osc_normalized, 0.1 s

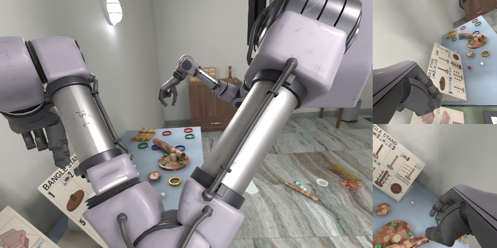R 516 -366 1101, 0 0 -100, 97 26 0, 23, tips 15 28 124, 22 65 126, 5 66 125, -11 40 66, -27 37 60. L 478 302 1173, 0 0 -100, -70 71 0, 0, tips 13 -39 124, 21 -49 125, 5 -49 125, -12 -41 61, -27 -39 55. Base. Camera 102 578 1380, 31 -88 -36, -95 -30 -7

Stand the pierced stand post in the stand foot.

[0.000, 0.000, 0.000, 0.000, 0.000, 0.000, 0.52, 0.000, 0.000, 0.000, 0.000, 0.000, 0.000, 0.000, 0.000, 0.000, 0.000, 0.000, 0.000, 0.000, 0.000, 0.000, 0.000, 0.000, 0.000, 0.000, 0.000, 0.000, 1.00, 0.000, 0.000, 0.000, 0.000, 0.000, 0.000, 0.000, 0.000, 0.000, 0.000, 0.000, 0.000, 0.000, 0.000, 0.000, 0.031, -0.090, -0.037]
